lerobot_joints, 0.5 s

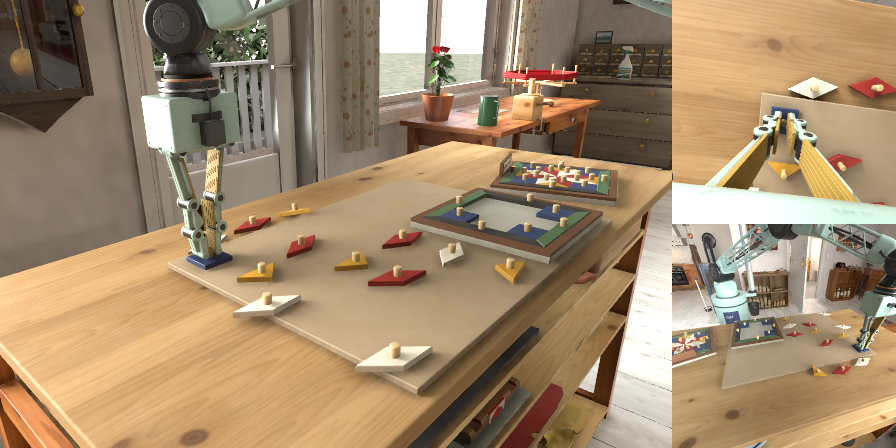R joints -39 65 47 0 68 40, 849 673 874, 0 0 -100, -1 -100 0, 11. Torso joints 84. Camera 152 1123 1198, 63 -70 -35, -75 -67 -2
{"j1.pos": -39.5, "j2.pos": 65.0, "j3.pos": 47.0, "j4.pos": -0.1, "j5.pos": 68.1, "j6.pos": 39.8, "grip.pos": 6, "t1.pos": 84.2}

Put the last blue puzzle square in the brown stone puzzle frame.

{"j1.pos": -39.4, "j2.pos": 64.0, "j3.pos": 46.6, "j4.pos": -0.1, "j5.pos": 69.4, "j6.pos": 39.8, "grip.pos": 0, "t1.pos": 84.3}
